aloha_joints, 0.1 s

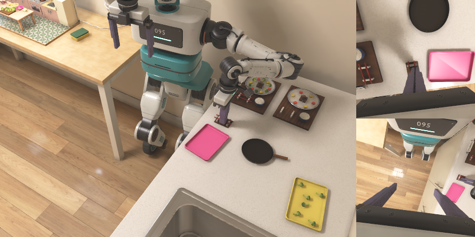R joints 151 3 -114 69 -28 99 -122, 373 4 278, 0 0 -100, 0 100 0, 128. L joints 64 79 -45 123 96 -109 -55, 345 362 23, 0 0 -100, 99 -14 0, 2. Torso joints 288. Base. Camera 1239 559 991, -63 -27 -73, -40 92 0
[1.118, 1.370, -0.789, 2.141, 1.681, -1.897, -0.961, 0.02, 2.637, 0.051, -1.997, 1.208, -0.482, 1.731, -2.136, 1.00, 0.288, 0.000, 0.000, 0.000]

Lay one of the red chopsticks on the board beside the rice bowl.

[1.125, 1.422, -0.767, 2.138, 1.716, -1.906, -1.001, 0.04, 2.638, 0.050, -1.996, 1.208, -0.482, 1.731, -2.135, 1.00, 0.288, 0.000, 0.000, 0.000]
